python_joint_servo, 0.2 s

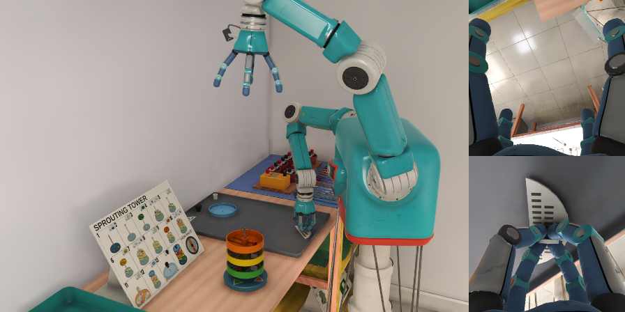R joints 72 67 -127 136 37 -51 -52, 214 -314 25, 0 -1 -100, -90 43 0, 7, tips 0 -10 123, 10 0 122, 0 10 122, -10 0 123. L joints 161 52 -145 49 -29 116 -81, 395 334 716, 9 0 -100, 0 -100 0, 126, tips 0 73 123, 73 0 123, 0 -73 123, -73 0 123. Torso joints 524. Base. Camera 327 1466 916, 9 -95 -31, -100 -8 -2
right.servo_j([1.253, 1.178, -2.217, 2.377, 0.653, -0.894, -0.902])
right.gripper.move(0.007)
right.move_thumb(0.000, -0.010, 0.123)
right.move_index(0.010, 0.000, 0.122)
right.move_middle(0.000, 0.010, 0.122)
right.move_ring(-0.010, 0.000, 0.123)
left.servo_j([2.807, 0.910, -2.538, 0.856, -0.510, 2.017, -1.421])
left.gripper.move(0.126)
left.move_thumb(0.000, 0.073, 0.123)
left.move_index(0.073, 0.000, 0.123)
left.move_middle(0.000, -0.073, 0.123)
left.move_ring(-0.073, 0.000, 0.123)
torso.move(0.524)
base.move(0.000, 0.000, 0.000)

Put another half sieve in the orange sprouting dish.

right.servo_j([1.312, 1.211, -2.221, 2.432, 0.700, -0.913, -0.923])
right.gripper.move(0.000)
right.move_thumb(0.000, 0.002, 0.117)
right.move_index(-0.004, 0.000, 0.113)
right.move_middle(0.000, -0.002, 0.115)
right.move_ring(0.008, 0.000, 0.113)
left.servo_j([2.807, 0.911, -2.538, 0.857, -0.510, 2.017, -1.421])
